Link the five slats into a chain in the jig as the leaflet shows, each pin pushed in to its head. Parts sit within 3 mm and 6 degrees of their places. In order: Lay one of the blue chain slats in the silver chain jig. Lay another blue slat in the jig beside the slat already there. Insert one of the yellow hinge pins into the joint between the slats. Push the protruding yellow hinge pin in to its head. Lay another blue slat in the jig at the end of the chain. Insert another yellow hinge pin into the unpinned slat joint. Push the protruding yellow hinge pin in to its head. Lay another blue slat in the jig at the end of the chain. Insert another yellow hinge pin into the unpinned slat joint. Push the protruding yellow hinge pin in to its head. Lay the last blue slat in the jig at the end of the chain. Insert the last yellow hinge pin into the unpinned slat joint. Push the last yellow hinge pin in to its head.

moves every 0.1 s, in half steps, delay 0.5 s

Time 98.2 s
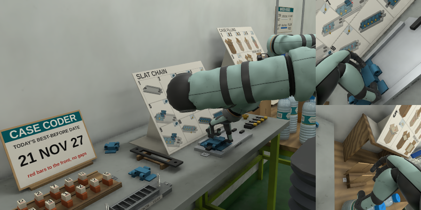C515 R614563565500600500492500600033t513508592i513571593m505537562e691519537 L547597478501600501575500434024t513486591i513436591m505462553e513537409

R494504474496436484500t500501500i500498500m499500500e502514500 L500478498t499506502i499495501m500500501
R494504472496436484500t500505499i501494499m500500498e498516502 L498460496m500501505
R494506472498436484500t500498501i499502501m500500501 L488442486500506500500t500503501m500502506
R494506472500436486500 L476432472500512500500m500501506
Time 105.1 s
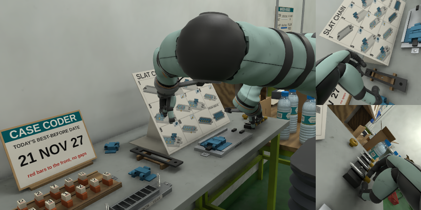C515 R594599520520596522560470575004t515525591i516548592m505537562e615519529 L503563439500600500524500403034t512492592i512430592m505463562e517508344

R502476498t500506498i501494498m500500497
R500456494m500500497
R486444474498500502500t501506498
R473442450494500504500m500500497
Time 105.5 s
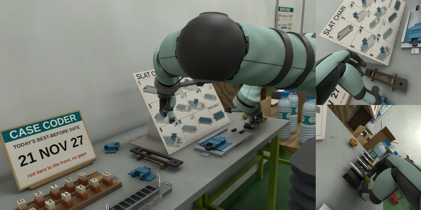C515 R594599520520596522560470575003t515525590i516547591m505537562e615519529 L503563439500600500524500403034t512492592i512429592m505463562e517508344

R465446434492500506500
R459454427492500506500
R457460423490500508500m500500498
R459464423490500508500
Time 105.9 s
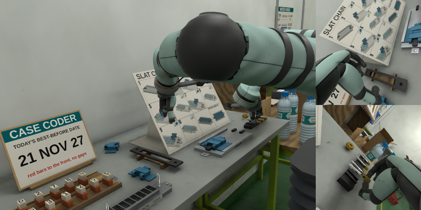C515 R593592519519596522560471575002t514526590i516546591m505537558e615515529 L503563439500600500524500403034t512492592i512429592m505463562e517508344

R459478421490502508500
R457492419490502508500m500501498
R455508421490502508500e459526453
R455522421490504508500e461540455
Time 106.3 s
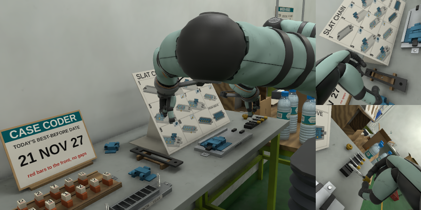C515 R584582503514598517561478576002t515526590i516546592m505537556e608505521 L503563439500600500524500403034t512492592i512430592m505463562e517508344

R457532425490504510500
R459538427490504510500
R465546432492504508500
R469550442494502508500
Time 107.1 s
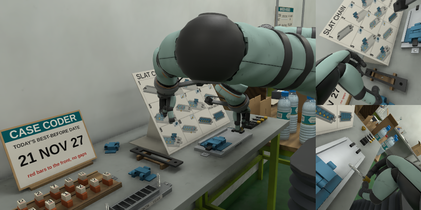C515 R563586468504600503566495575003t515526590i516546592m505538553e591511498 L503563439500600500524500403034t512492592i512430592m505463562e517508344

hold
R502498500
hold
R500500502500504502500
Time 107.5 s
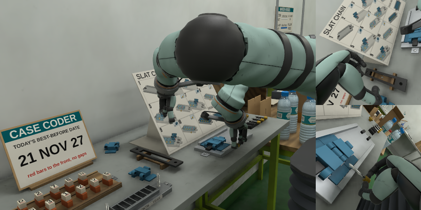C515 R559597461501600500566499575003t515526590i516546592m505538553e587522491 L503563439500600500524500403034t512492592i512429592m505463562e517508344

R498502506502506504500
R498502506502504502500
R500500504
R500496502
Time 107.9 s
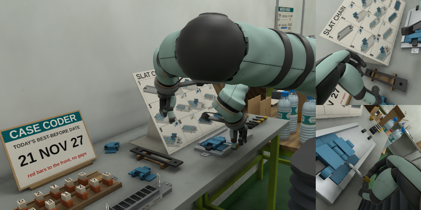C515 R559597461500600501566499575003t515526590i516546592m505538553e587523491 L503563439500600500524500403034t512492592i512429592m505463562e517508344

R498496502
R498498504
R500498504
R500496504
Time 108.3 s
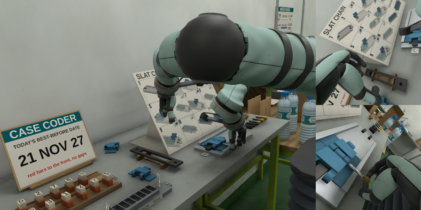C515 R558598462499600501568500573003t515526590i516546592m505538553e587523491 L503563439500600500524500403034t512492592i512429592m505463562e517508344

R498496504
hold
hold
hold
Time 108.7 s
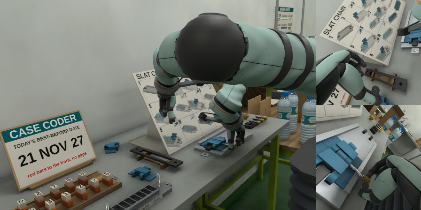C515 R557598463499600501568500573003t515526590i516546592m505538553e587523491 L503563439500600500524500403034t512492592i512429592m505463562e517508344

R502496502498500500500
R500496506498502498500
R498498508
R496498508500500500500
R496496504
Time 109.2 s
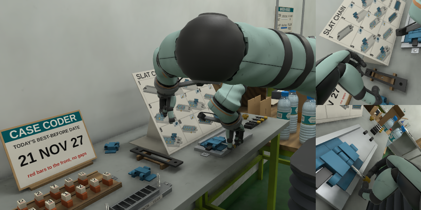C515 R557598463499600501568500573003t515526590i516546592m505538553e587524491 L503563439500600500524500403034t512492592i512429592m505463562e517508344

R496496502
R496498504
R496498506
R496496508
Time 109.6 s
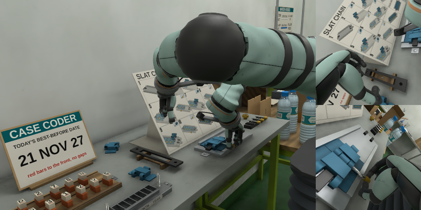C515 R556598464500600501569500572003t515526590i516546592m505538553e588524492 L503563439500600500524500403034t512492592i512430592m505463562e517508344

R494496508
hold
R502496502
hold
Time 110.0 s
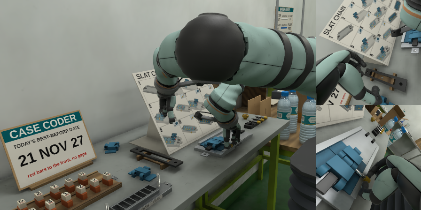C515 R555598465500600500569500573003t515526590i516546592m505538553e587524492 L503563439500600500524500403034t512492592i512430592m505463562e517508344

hold
R500498500t501505498i501496498
Rt500502499i500498499
R500496500t500499500i500501500
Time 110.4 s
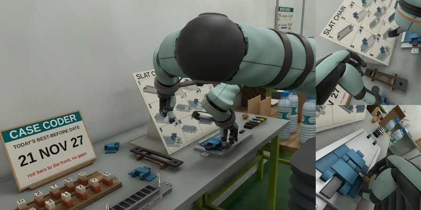C515 R553598467500600500569500572003t515526590i516546592m505538553e588525492 L503563439500600500524500403034t512492592i512430592m505463562e517508344

Rt500498500
R504498500t500498500i500502500
R506498498t500497500i500502500
R508496496t499494500i499507500m500500502
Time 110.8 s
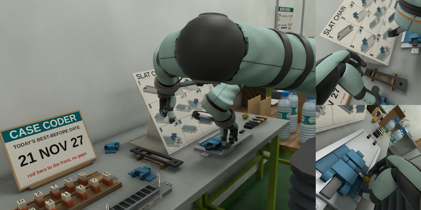C515 R553598467500600501569500573003t515526590i516546592m505538553e588525492 L503563439500600500524500403034t512492592i512429592m505463562e517508344

R512496492t500496500i499508500m500499505
R516496492t499500500m500498506
R518496494t500503500i499503500m500499506
R520496502m500500505
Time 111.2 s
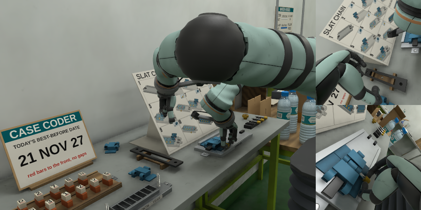C515 R553598467500600501569500573006t515524591i516548592m505538553e587525492 L503563439500600500524500403034t512492592i512429592m505463562e517508344

R518496512
R512496514
R504498514m500500501
R498498512m500500501
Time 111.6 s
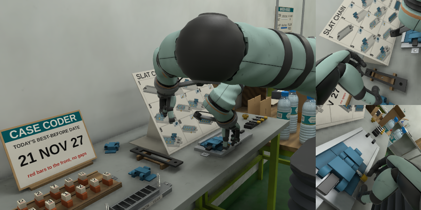C515 R555597465500600501569500573013t514520591i515555592m505537557e588524492 L503563439500600500524500403034t512492592i512430592m505463562e517508344

R494496510
R490496510
R490496510
R492496510
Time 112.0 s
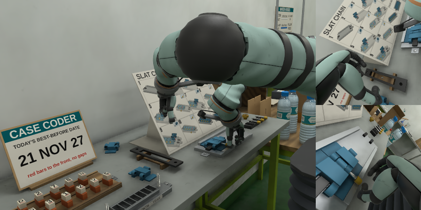C515 R558597467500600501569500573011t514523591i514556592m505536561e589523495 L503563439500600500524500403034t512492592i512430592m505463562e517508344

R492496510
R496498506
hold
Rt502500500
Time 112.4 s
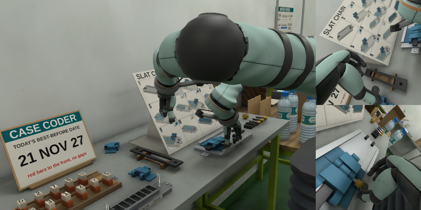C515 R556597469500600500569500573010t514523591i514556592m505536562e589523496 L503563439500600500524500403034t512492592i512430592m505463562e517508344

hold
R502494502t503500500 Lt500502502i500497503
R504478500 Lt500505506i500495507
R508460500 Li500495507
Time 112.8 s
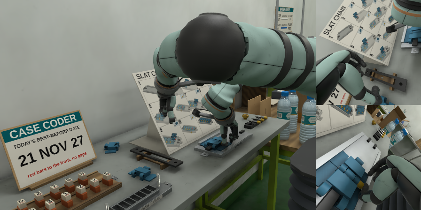C515 R554597471500600500569500573010t513523590i514556592m505536562e589524496 L503563439500600500524500403034t512492592i512430592m505463562e517508344

R516442516
R529432536
R547444553t499500500 Lt500501501
R561462567
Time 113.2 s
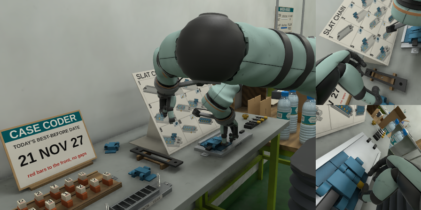C515 R554596471500600500569500573010t513523590i514556592m505536562e589524496 L503563439500600500524500403035t512493593i512428594m505463562e517508344

R569472573500498498500
R571476575 L500498500
R571476575 L492508494500490500500
R571476575500500498500 L480520488500478500500
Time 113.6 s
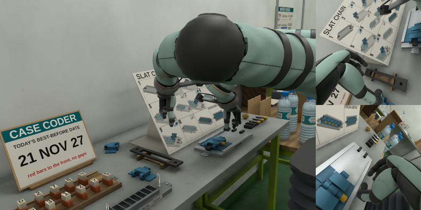C515 R558584476499600501569500573011t516523590i514556592m505536562e592514501 L503563439500600500524500403041t512497598i512424600m505463562e517508344

R571476575500498498500 L464534483500464500500
R569476575 L452546479500452502500
R569478575 L446554477498446502500
R571478575 L444558477500444500500e488520516
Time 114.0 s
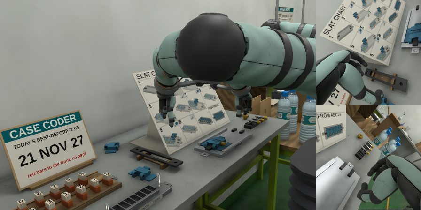C515 R573578493499600500568501574011t515523590i514556592m505536562e604506518 L502564439500600500525500403042t512498599i512424600m505463562e517508344

R571478573 L450564479500450502500
R565478569500498498500 L462564483500460502500
R553482555 L478556490500476502500
R539486539 L494542496
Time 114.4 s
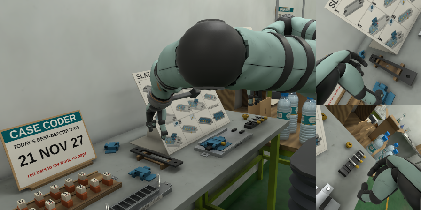C515 R588573509499600500567501574011t515523590i514556592m505536562e623502531 L493573435500600500553500415042t512498599i512424600m505463562e517510343

R522492520 L500524498500498502500
hold
hold
hold
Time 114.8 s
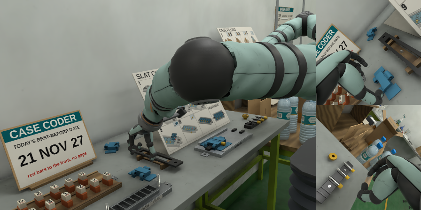C515 R602569525499600499566501575011t515523590i514556592m505536562e645500539 L482587431501600500578500437042t512498599i512424600m505463562e514516346

L506512504t500497497i500502496
L510526508498500500500t500492492i500508492
L508528506t501488492i501511492
L502524500t501489494i501510495
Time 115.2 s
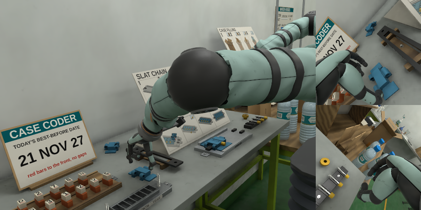C515 R606568529500600499566500575011t515523590i514556592m505536562e653500540 L482592430500600500579500439042t512498599i512424600m505463562e513519348

L502516498t500495499i501505498m500500499
L502508498t500498499i500502500m500500501
Lt500493499i501507498m500500499
Lt501485496i502515495m500500497
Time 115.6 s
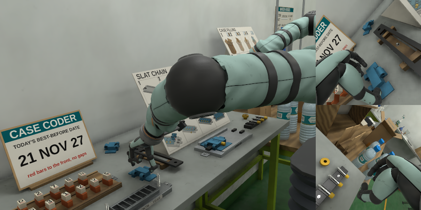C515 R606568529500600500566500575011t515523590i514556592m505536562e652500540 L483596431500600499579500439034t513493594i512429594m505463562e513522349

L502498500t502479493i504520491m500500497
Lt502481494i503519492m500500497
Li503518493m500500497
Lt501484495i502517494
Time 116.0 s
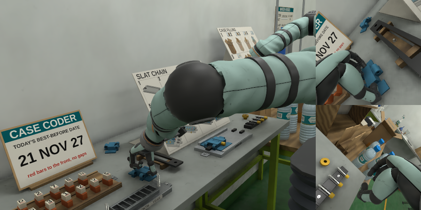C515 R606568529500600500566500575011t515523590i514556592m505536562e652500540 L483600431500600499579500439025t513487591i513435591m505463562e512524350

L502494500t501486496i502514495m500500497
L502474500t501489497i502512496
L506452502t501491497i502510497m500500498
L522434510t500492498i501509498m500500498
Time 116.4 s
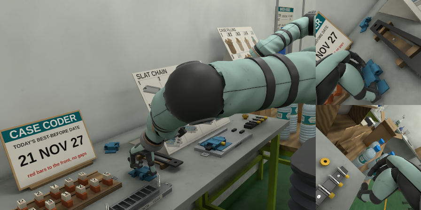C515 R606568529500600500566500575011t515523590i514556592m505536562e652500540 L483600431500600499579500439023t513485591i513436591m505463559e512524350

L542424521t500492498m500500498
L564434535500502500500i501510497
L579450545t501491498m500499498
L585460549500502500500e483496542
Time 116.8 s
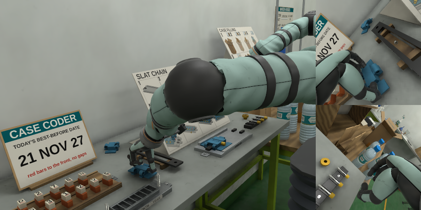C515 R605568529500600500566500575011t515523590i514556592m505536562e652500540 L483596431500600499579500439023t513485591i513436591m505463556e512523350

L587464549e481498552
L587466549500502500500e481502560
L587468549e481500570
L587478553500502500500e483504586
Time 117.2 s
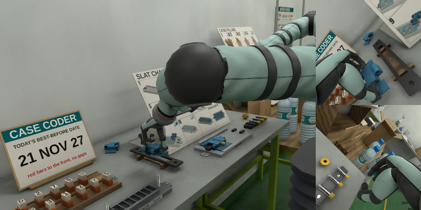C515 R606568529500600500566500575011t515523590i514556592m505536562e652500540 L494582437500600500579500438023t513485591i513436591m505463554e512518350

L585488559500504500500e489508602
L581500563500504498500
L579512565
L575518567500502500500
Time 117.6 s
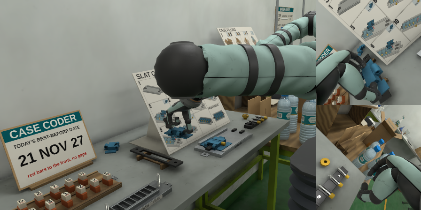C515 R605568529500600500566500575011t515523590i514556592m505536562e652500540 L512575448499600500578501438024t513486591i513436591m505462552e509517361

L573524567
L571526567502502500500
L569528567502504500500
L565536561
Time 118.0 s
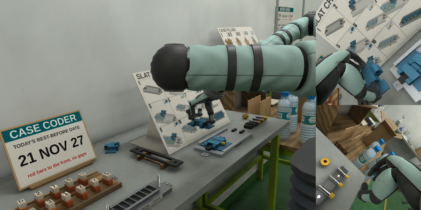C515 R606568529500600500566500575011t515523590i514556592m505536562e652500540 L531574462500600500577500436024t514486591i513436591m505462552e506519383

L557544553500502498500
L534546534
L514540512
L504524500
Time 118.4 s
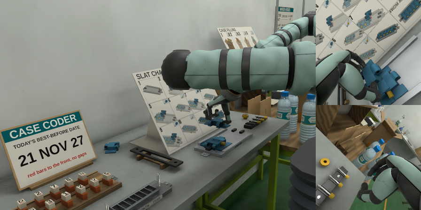C515 R606568529500600500566500575011t515523590i514556592m505536562e652500540 L547580478500600499576500435024t514486591i513436591m505462552e511523408

L500506496
L498498496502500500500
hold
hold
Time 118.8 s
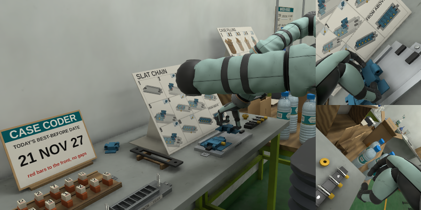C515 R606568529500600500566500575011t515523590i514556592m505536562e652500540 L557590488500600498575499434024t514486591i513436591m505462552e520531423

L498502496
L498508492502502500500
L498510494
L496508496
